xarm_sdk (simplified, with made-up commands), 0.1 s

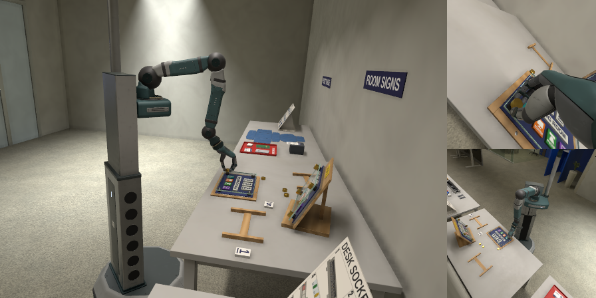R 415 -222 46, 0 0 -100, 83 -56 -1, 17, tips 16 30 124, 25 63 126, 6 61 125. Base. Camera -488 -1464 606, 55 79 -28, 83 -56 5
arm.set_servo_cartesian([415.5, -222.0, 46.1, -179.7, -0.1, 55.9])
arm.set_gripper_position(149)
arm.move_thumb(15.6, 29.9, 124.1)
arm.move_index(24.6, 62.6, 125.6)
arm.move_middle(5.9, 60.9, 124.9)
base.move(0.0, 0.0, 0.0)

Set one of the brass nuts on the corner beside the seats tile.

arm.set_servo_cartesian([415.3, -221.7, 45.9, -179.7, -0.1, 55.9])
arm.set_gripper_position(20)
arm.move_thumb(16.6, 38.9, 122.1)
arm.move_index(22.8, 55.7, 123.5)
arm.move_middle(5.9, 56.9, 122.8)
